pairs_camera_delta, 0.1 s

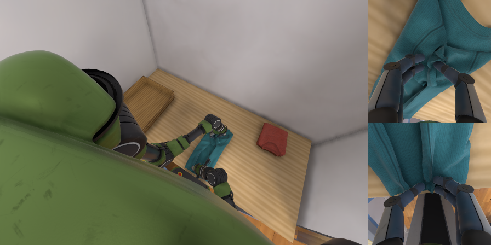R 96 327 808, 0 46 89, 83 49 -25, 17, tips 0 -18 145, 12 15 146, -12 17 146. L 235 100 916, 0 46 89, 100 6 -3, 17, tips 0 17 145, 12 -18 146, -12 -18 146. Base. Camera 892, 0 -45 -89

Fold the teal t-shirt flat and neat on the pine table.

R: position x=-3 y=-2 z=+0 grip=+19 thumb thumb_x=+0 thumb_y=-8 thumb_z=+0 index index_x=+0 index_y=+10 index_z=+0 middle middle_x=+0 middle_y=+9 middle_z=+0 | L: position x=-3 y=-1 z=+0 grip=+19 thumb thumb_x=+0 thumb_y=+10 thumb_z=+1 index index_x=+0 index_y=-9 index_z=+0 middle middle_x=+0 middle_y=-8 middle_z=+1 | base forward=+0 left=+0 turn_left=+0.0
